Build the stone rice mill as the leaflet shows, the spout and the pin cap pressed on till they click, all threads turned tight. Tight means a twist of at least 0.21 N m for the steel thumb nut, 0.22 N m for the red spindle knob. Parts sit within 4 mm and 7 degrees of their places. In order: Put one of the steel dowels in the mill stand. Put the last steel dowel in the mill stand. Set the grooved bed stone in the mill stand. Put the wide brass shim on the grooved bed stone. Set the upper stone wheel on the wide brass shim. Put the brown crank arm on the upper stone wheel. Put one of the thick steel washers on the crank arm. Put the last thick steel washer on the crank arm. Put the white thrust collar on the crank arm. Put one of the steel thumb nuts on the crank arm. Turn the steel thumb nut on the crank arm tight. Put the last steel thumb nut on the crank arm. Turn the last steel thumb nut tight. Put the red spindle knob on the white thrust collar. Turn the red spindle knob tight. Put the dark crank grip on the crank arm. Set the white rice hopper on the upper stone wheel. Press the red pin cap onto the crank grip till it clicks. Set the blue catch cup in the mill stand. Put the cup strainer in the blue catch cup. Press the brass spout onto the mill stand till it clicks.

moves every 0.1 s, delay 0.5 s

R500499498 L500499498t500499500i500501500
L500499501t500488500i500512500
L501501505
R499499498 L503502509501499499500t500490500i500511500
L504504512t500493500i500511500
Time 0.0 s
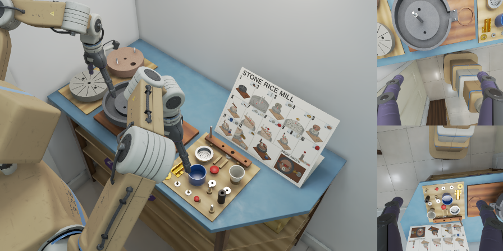C550 R488715408500600500437500578126t500426646i500574647e479641351 L426718484500600500563500422126t500575646i500426647e372642471

L505505516502499498500t500494500i500511500
L506506519502499498500t500495500i500511500
L506506520502499498500t500494500i500511500
L506506520503498498500t500493500i500511500
L507506521503498498500t500492500i500511500
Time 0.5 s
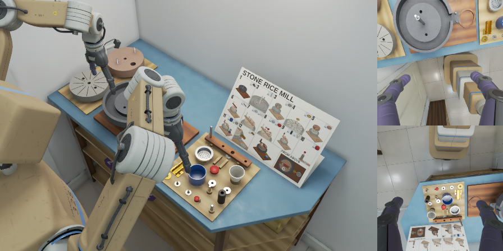C550 R488715408500600500437500578126t500426646i500574647e479641351 L428720489501600501564500423099t500559647i500444647e373643472

L506506520502498498500t500492500i500510500
L506507520502498497500t500492500i500505500
L507507520503499497500t500492500i500503500e510513506
L507506521503499498500t500493500e512514505
L506506520503498498500t500496499i500510498e513513504
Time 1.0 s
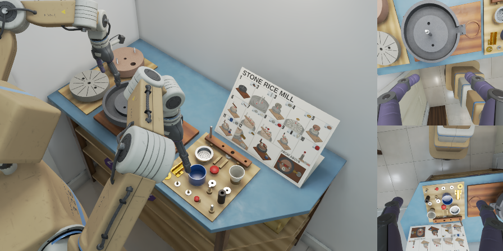C550 R488715408500600500437500578126t500426646i500574647e479641351 L431724500504600504566500425074t500550647i500459647e377647474

L506506520502498498500t500482496i500530491
L506506519502498498500t500493499i500508499
L506505519502499498500t500502501i500489502
L505505517503499498500i500482504e512516504
L504504514502499498500
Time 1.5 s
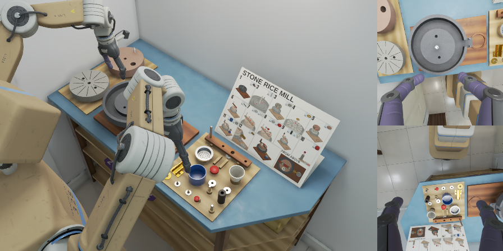C550 R488715408500600500437500578126t500426646i500574647e479641351 L435729513508599508568500427051t500537646i500470646e382652477

L503504512502499498500
L503503510
L502501508
L502500505501500499500
L501501503
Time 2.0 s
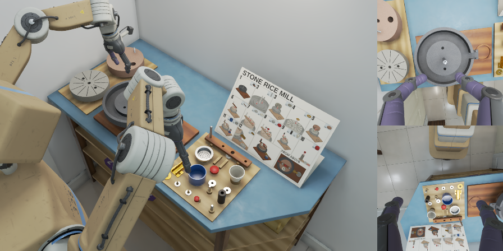C550 R488715408500600500437500578126t500426646i500574647e479641351 L438732523511599510570500428053t500535646i500466647e387659478

L500500501
L500499499
hold
hold
hold
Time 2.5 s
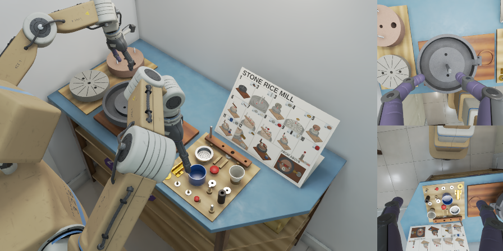C550 R488715408500600500437500578126t500426646i500574647e479641351 L439734527512599512570500429054t500535646i500465647e390662478

hold
hold
L498498496
L498497495
hold
L498498497
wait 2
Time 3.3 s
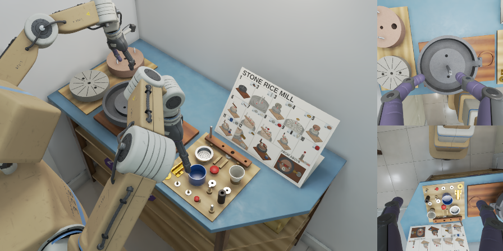C550 R488715408500600500437500578126t500426646i500574647e479641351 L440734527512599512570500429054t500535646i500465647e391662478

B501503500
B503512501
B506524503
B508537504
B511549505
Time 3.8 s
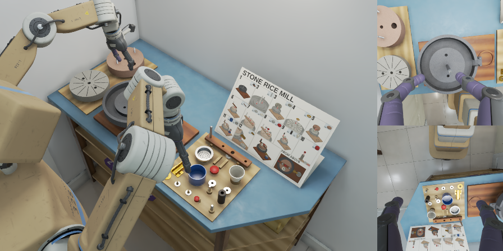C550 R488715408500600500437500578126t500426646i500574647e479641351 L439733527512599512570500429054t500535646i500465647e390662478

B513556506
B514560507
B514562507
B514561507
B513559506
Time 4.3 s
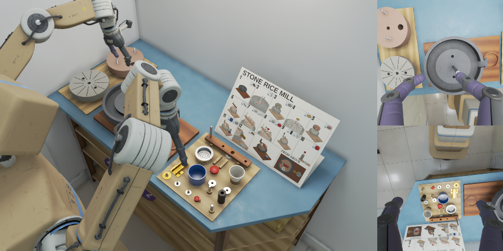C550 R482715419500600500436500577126t500426646i500574647e472641366 L433733538512599513571501429054t500535646i500465647e382662492

L499499497 B511551506
B509541505
B507529503
B504516502
hold
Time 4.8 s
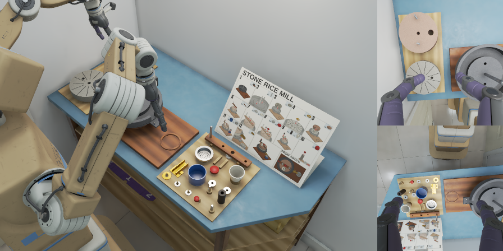C550 R464715454500600500434500575126t500426646i500574647e457641396 L412733571512599512572500431054t500535646i500465647e364662521

hold
hold
hold
hold
hold
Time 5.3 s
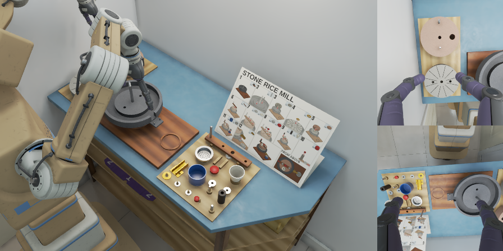C550 R457715467500600500433500575126t500426646i500574647e452640409 L404733583512599513573500432054t500535646i500465647e356661532

hold
hold
R503506485500499500500 L500511497
R506515472500498500500 L500526498e502518508
R510522461500497500500 L500539498e500526512
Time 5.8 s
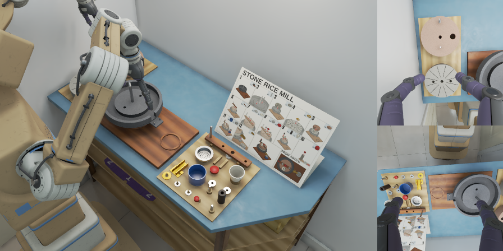C550 R457715467500600500433500575126t500426646i500574647e451641409 L403733583512599512573500432054t500535646i500465647e356662532

R512526454500496500500 L501545498
R511527451500495500500 L501549498
R511528449500495500500 L500551498e502535509
R512527450500495500500 L500549498
R512527450499495501500 L499549498
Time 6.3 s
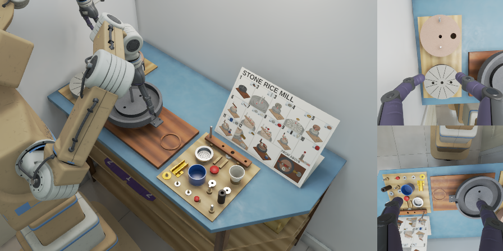C550 R459719460500600500432500573126t500426646i500574647e460641401 L404741583511599513573500432054t500535646i500465647e356667535

R510524456499496501500e515513468 L500543498
R509521461499497500500 L500537499
R507515471 L500526499
R504509481499499500500 L499517499
R501504490 L499508499500501500500
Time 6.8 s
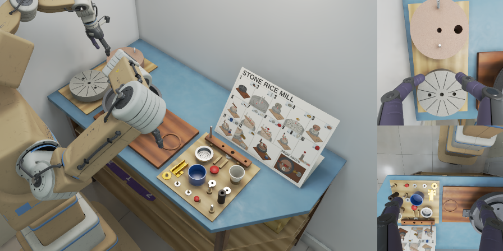C550 R466734435500600501426500567126t500426646i500574647e476648380 L404767583511599512573500432054t500535646i500465647e356683540

L499502499
hold
L498498498
hold
hold
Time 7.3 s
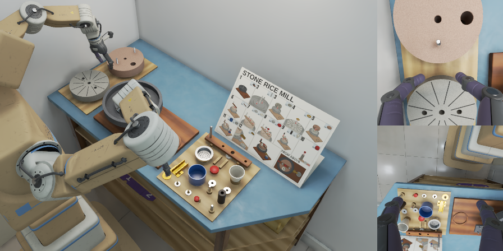C550 R470743419499600500423500564126t500426646i500574647e480653369 L405784583511599512573500432054t500535646i500465647e359693539

hold
hold
L499498499
R499498499 L498498500
hold
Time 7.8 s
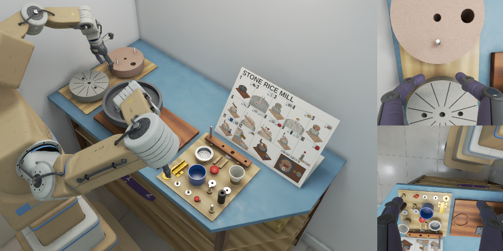C550 R470743419500600499423500564126t500426646i500574647e480653369 L405783583511599512573500431054t500535646i500465647e359693539

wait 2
L499509497
L499519497501499499500
L499524498
L499523499
L499523498
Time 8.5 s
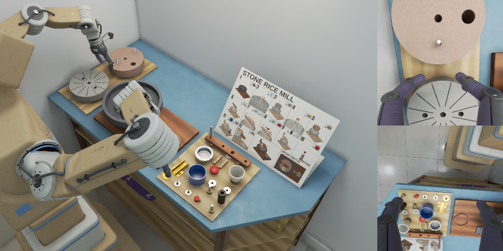C550 R470743419500600500423500564126t500426646i500574647e480653369 L405784584511599512573500431054t500535646i500465647e359693539

L499522497500500500500
L495516494499500502500
L492509490497500503500
L487503487496500504500
L486499485495500505500
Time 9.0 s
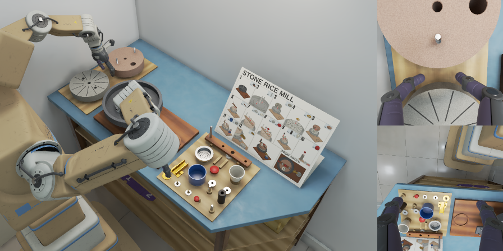C550 R470743419500600500423500564126t500426646i500574647e480653369 L405797583512598513573500432054t500535646i500465647e361702537

L485498484494500505500
L483499481493500506500
L480499478493500507500i500501500
L479498477493500507500
L478499477492500507500i500502500
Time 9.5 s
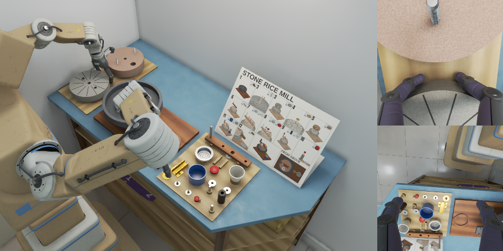C550 R470743419500600499423500564126t500426646i500574647e480653369 L401801579506600507573500432055t500536646i500465647e363705535

L479499477492499507500
L480498478493500507500t500499499i500502499
L483498481495500505500i500503499
L488498487496500503500t500498499
L491498491
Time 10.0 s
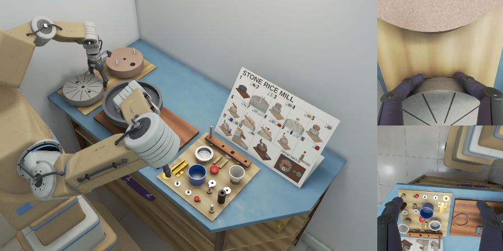C550 R470743419500600499423500564126t500426646i500574647e480653369 L394801571496600495573500432056t500536646i500464647e363704536

Lt500496499i500506499
R499499498 Lt500491499i500512498
Lt500487498i500519496 B499500500
B492499500
Lt500493499i500512498 B479498500
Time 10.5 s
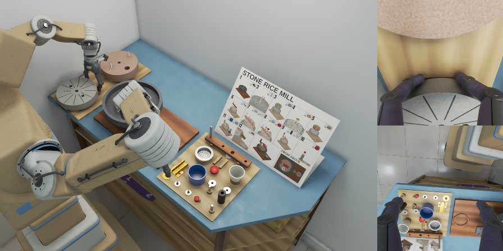C550 R470743419500600499423500564126t500426646i500574647e480653369 L390801567491599490573500432056t500536646i500464646e363703536

Lt500497500i500505500 B465497500
Lt500499500i500502500 B453495500
L489498489t500501500i500499500 B444494500
L490498488499499502500 B441494500
Lt500502500i500498500 B440494500
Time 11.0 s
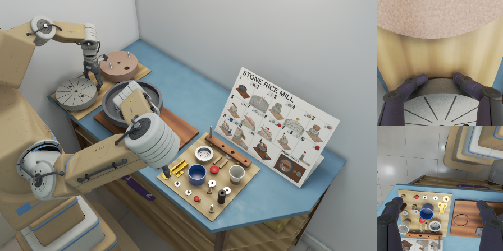C550 R468743417499600499423500564126t500426646i500574647e477653365 L388801565491599489573499432043t500531645i500471646e360703533

L494499493i500497500 B444494500
B454495500
L496499496t500503500 B467497500
B481498500
L498501498499500501500i500497501
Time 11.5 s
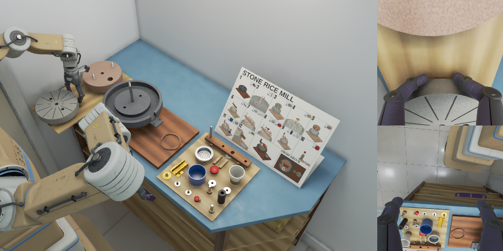C550 R446743393500600500423500564126t500426646i500574647e458653345 L366801540491599490574500432044t500531645i500471646e340703513

Lt500502501
hold
Li500498500
hold
L497498497
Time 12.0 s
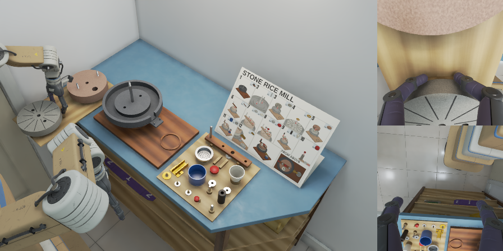C550 R438743384500600499423500564126t500426646i500574647e448653334 L357801531490599489574500432047t500533645i500469646e332704500

hold
hold
hold
R502501496500501499500t500505500i500494500 L500498500
R505504492500502499500t500512500i500488500 L502496502t500502500i500497500
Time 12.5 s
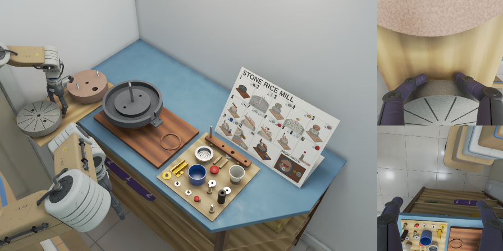C550 R438743384500600500423500564126t500426646i500574647e448653334 L357801531490599489574500432049t500534646i500468646e331704501

R508508488500503498500t500511500i500489500 L502487501t500504500i500495500
R510510485500504497500t500509499i500490499 L500477499t500505500i500494500
R512511483501506496500t500507500i500489500 L498471498
R513512481501507496500t500506500i500489500 L498470497
R514513481501507495500t500506500i500488500 L499470496500497500500
R515513481501508495500t500507500i500489500 L500472494501493500500
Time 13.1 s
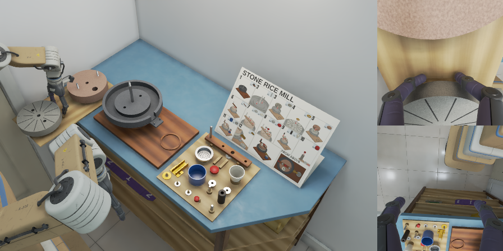C550 R440745381501600499425501566110t500436646i500563647e449654332 L358799531490599488574500432053t500536646i500466646e333704500

R514513481501508495500t500507500i500489500 L505475487502488501500
R513512482502508495500t500508500i500488500 L509477480502484501500
R513511482502509496500t500508500i500488500e501510486 L512480475502482501500
R513511482502509496500t500508500i500488500 L514481473503481501500
R513511483501509496500t500508500i500488500 L514483473503481501500
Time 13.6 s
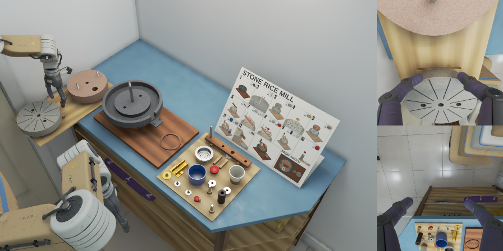C550 R447752373508600500432505573085t500446646i500548647e451660324 L358786531490599489575500434061t500539646i500462646e328691503

R512511483501509496500t500511500i500488500 L514484474502481500500e503489497
R512511483502509496500t500512500i500494500 L513484475502482500500e506489495
R512510482503508496500t500512500i500495500e500523480 L513484475502481501500e507488493
R512510482502508496500t500512500 L513485475502481500500e509488493
R512510482502509496500t500511496i500481493 L513485475502481500500e510488492
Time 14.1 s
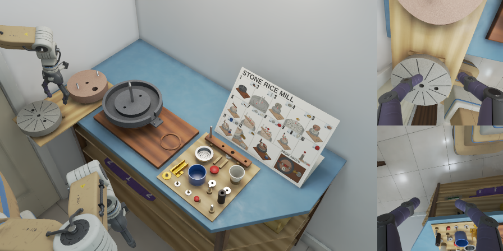C550 R456759363515599502447507584053t500460646i500529647e452667315 L366775519492599492593505463061t500539646i500461646e325684504

R512510482502509497500t500504500i500499500 L512486477502481500500e510490492
R511510483502509496500t500501501 L511485478502481500500e509490492
R511510482502509496500e493521482 L511485478502481500500e510489491
R512509482503508496500e492523480 L511485479502481500500e511488489
R512509480503508495500e490521480 L512485479501481500500e510488489
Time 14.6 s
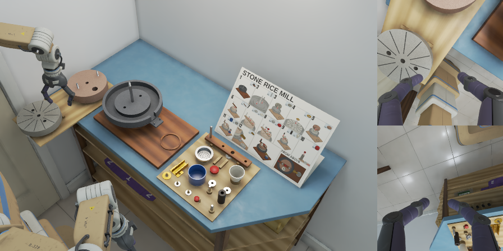C550 R462765355521598502460506591027t500477646i500520647e451677304 L373768507494600494600506493061t500539646i500461646e328677502

R512509480502508495500e489518483 L511485478501481499500e511490489
R512509480502508495500 L511485478502481499500e511488487
R512509480502508494500 L511484478502481499500e512488486
R511509480502507494500 L512483477501480499500e513489485
R510507481502506495500 L513483476501481499500e513488483
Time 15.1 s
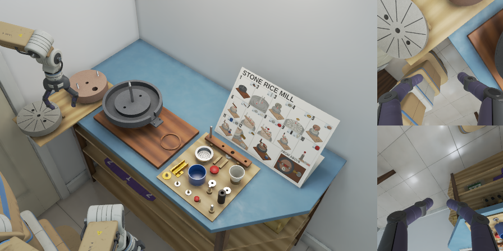C550 R470772345528596503476504597023t500480646i500520647e446687293 L381760495496600496595505531061t500539646i500461646e332671497

R509506483502505496500 L515482474501481499500e515489481
R507505486501504497500 L516482472501481499500e516489478
R506504489501502498500e494500494 L516482472501483499500e515489477
R504502491501502498500e495499495 L514483474501486499500e515491477
R502501493 L511486480500491499500
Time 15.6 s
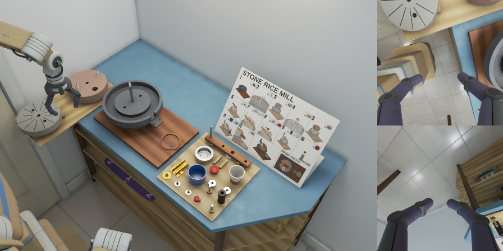C550 R477777334537593502490502599023t500480646i500520647e439695284 L388752483498600499579502562061t500539646i500461646e337664490

R502500496 L507491486500494500500
L502495494
hold
hold
L498499500
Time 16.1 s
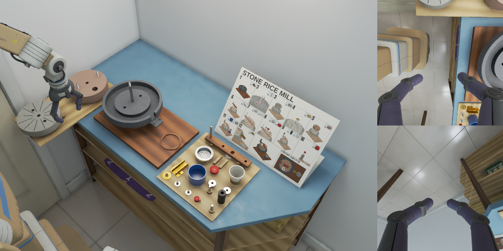C550 R481780328540591502495500600023t500480646i500520647e435697280 L396743469500600500559500581061t500539646i500461646e344659480

hold
hold
hold
L498500501
R498497501
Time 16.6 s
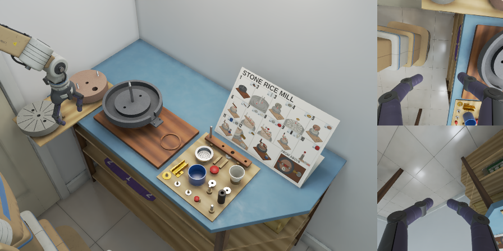C550 R482780328540591502495500600023t500480646i500520647e434697279 L397742467500600500557500582061t500539646i500461646e345659478

hold
R498498500
hold
B502500502
B508500507
B516500514
B524501522
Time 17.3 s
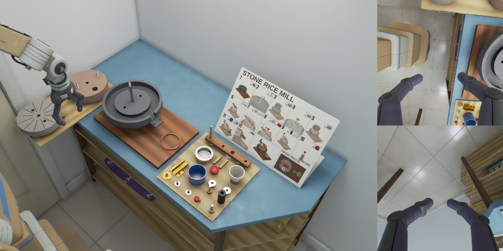C550 R482780328540591502495500600023t500480646i500520647e434697279 L397743468499600500557500582061t500539646i500461646e345659478

B531501529
B537501534
B542502538
B545502541
B544502541
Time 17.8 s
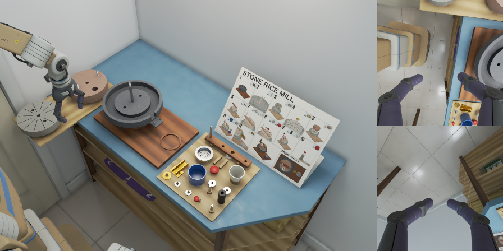C550 R490780340540591504490500599023t500480646i500520647e443697288 L399743476499600500553500585061t500539646i500461646e346659483

B544502541
B540502537
B536501533
B530501527
B523501521
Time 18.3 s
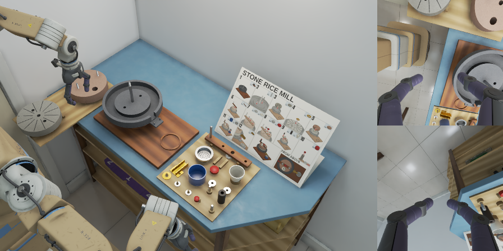C550 R508780375539591509477500597023t500480646i500520647e470697319 L400743498499600500542500591061t500539646i500461646e347659499

B515501514
hold
hold
hold
hold
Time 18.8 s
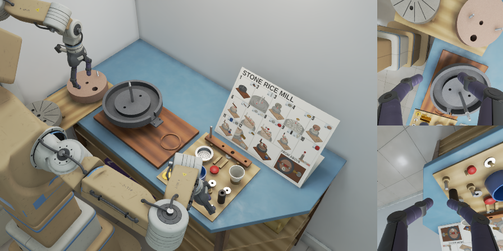C550 R520780408538592514466500594023t500480646i500520647e488697346 L399743518499600500531500595061t500539646i500461646e346659512

hold
hold
hold
hold
R499503498500513501500
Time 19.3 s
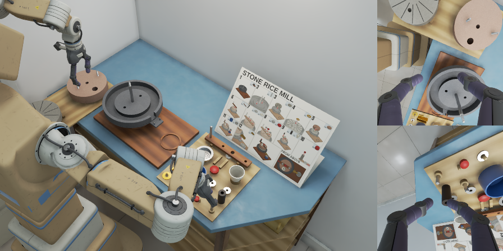C550 R521780409538591514465500594023t500480646i500520647e489697349 L399743518499600500531500595061t500539646i500461646e346659513

R499508497499526501500
R499510497499533500500
R498509497500533499500
R498509498501525499500
R498509499500514499500
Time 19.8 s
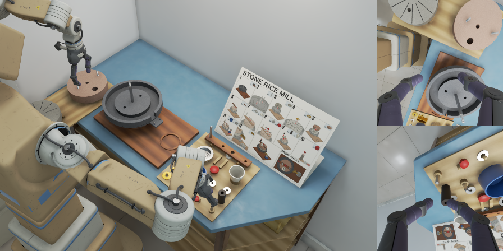C550 R520781409538592512471500596023t500480646i500520647e491696351 L399743518500600500531500595061t500539646i500461646e346659513

R499506499500506499500
R499501499
hold
hold
hold
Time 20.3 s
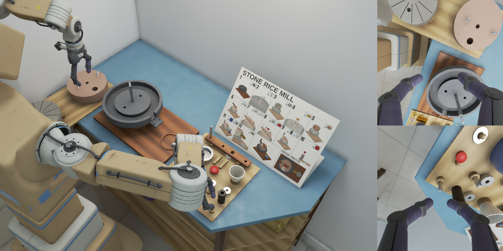C550 R521787407540591493518500598023t500480646i500520647e498694368 L399743518499600500531500595061t500539646i500461646e346659513

hold
R499508501500499500500
R499518501
R499520500
R499515500
R499507500
R498501499
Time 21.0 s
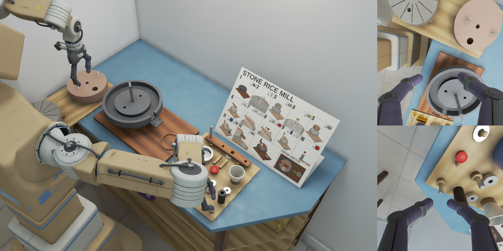C550 R521788407540591492519500598023t500480646i500520647e498694369 L399743518499600500531500595061t500539646i500461646e346659513

R498499499
hold
hold
Rt500506500i500494500
hold
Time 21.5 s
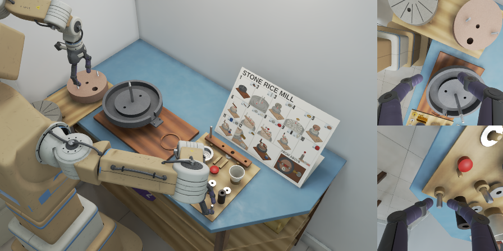C550 R521796407540591492519500598023t500480646i500520647e499696372 L399743518499600500531500595061t500539646i500461646e346659513

Rt500506500i500494500
Rt500506500i500494500
Rt500506500i500494500
Rt500506500i500494500
Rt500504498i500493497
Rt500510495i500484492
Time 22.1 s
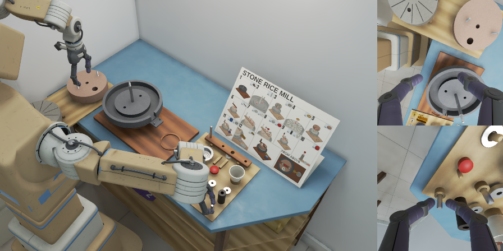C550 R521796407540591492519500598014t500485646i500515647e499696372 L399743518499600500531500595061t500539646i500461646e346659513

Rt500515491i500477487
Rt500516491i500477487
Rt500517492i500476488
hold
Rt500511495i500483492
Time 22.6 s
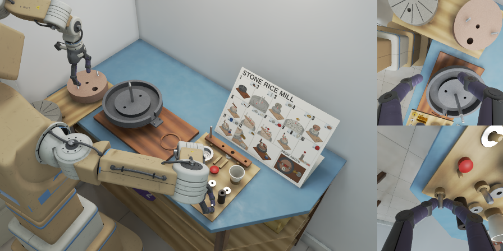C550 R521796407540591492519500598005t500489646i500511647e499696372 L399743518499600500531500595061t500539646i500461646e346659513

Rt500507497i500488495
hold
R499496500i500488495
R499487500500499500500
R498476502499496501500
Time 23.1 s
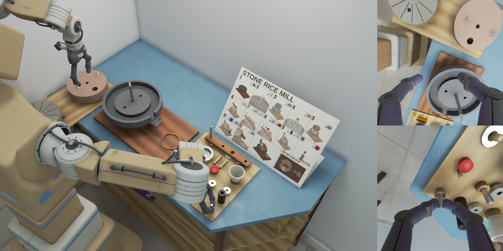C550 R521796407540591492519500598004t500490646i500510647e499696372 L399743518499600500531500595061t500539646i500461646e346659513

R496470515496486505500
R493469529493475509500t500509497i500487495
R491472542493469510500t500511496i500485493
R488477548494469510500t500512495i500482492
R486481550496471509500t500513494i500481491
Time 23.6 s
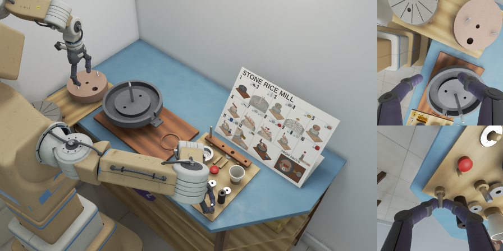C550 R521792408540592493516500599004t500490646i500511647e499695370 L399743518499600500531500595061t500539646i500461646e346659513

R484483549497472508500t500510495i500484493
R482484550498473507500t500507497i500488495
R480485549498473506500
R479486549499474506500
R478487548500475506500
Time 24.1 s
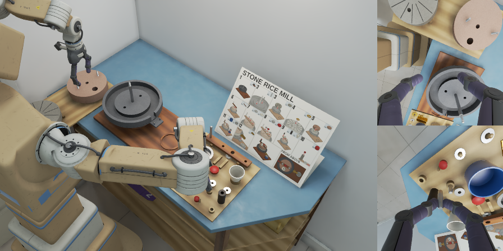C550 R516780426527596499471509595004t500490646i500511647e501690381 L399743518499600500531500595061t500539646i500461646e346659513

R476488548501474506500e491487538
R475489546502475505500e488485538
R474488546503475504500t500509496i500487494
R472488545503475504500t500508497i500488495
R471489544503475504500
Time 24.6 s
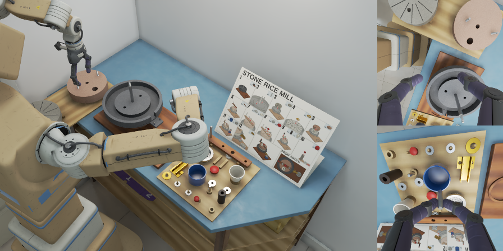C550 R505772455512599506425505566004t500490646i500511647e499685402 L399743518499600500531500595061t500539646i500461646e346659513

R471490544504476504500
R468491544505475503500
R467492543505475503500
R466492541505476503500
R465493542506476502500
